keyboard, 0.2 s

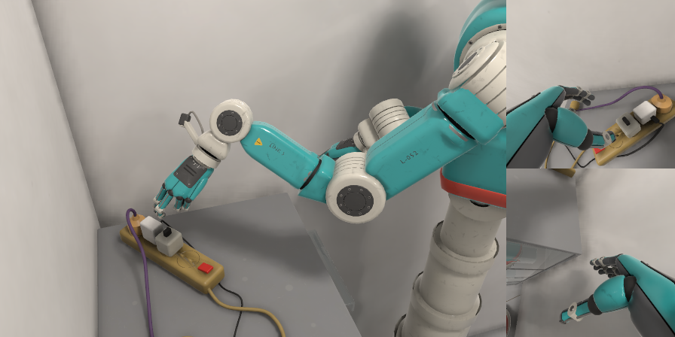R 151 558 709, 0 100 0, -87 0 50, 63, tips 10 -8 81, 14 69 82, 3 70 83, -8 70 80, -19 69 68. L -136 475 552, -30 92 23, 59 -1 81, 46, tips 10 -3 82, 16 -59 83, 4 -59 83, -6 -27 44, -14 -26 39. Camera 633, -1 60 80, 100 2 0

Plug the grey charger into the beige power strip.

esc
